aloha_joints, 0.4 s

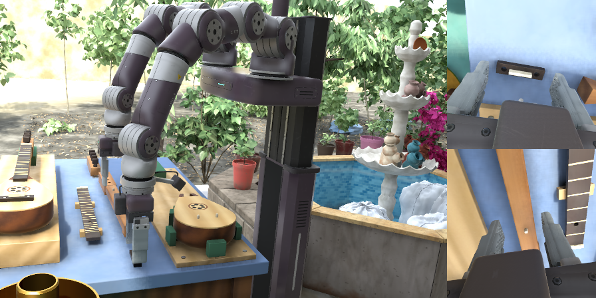R joints -36 74 12 63 1 31 -54, 456 99 68, 0 1 -100, 100 -1 0, 50. L joints 31 81 8 63 0 28 -34, 471 434 29, 0 0 -100, -6 -100 0, 80. Torso joints 880. Base. Camera 663 1275 445, -39 -89 -22, -92 39 8
[0.537, 1.418, 0.131, 1.098, -0.003, 0.494, -0.593, 0.85, -0.627, 1.285, 0.212, 1.091, 0.011, 0.542, -0.946, 0.53, 0.880, 0.000, 0.000, 0.000]

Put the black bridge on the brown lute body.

[0.537, 1.466, 0.127, 1.055, -0.004, 0.488, -0.593, 0.85, -0.626, 1.285, 0.213, 1.092, 0.012, 0.541, -0.946, 0.53, 0.880, 0.000, 0.000, 0.000]
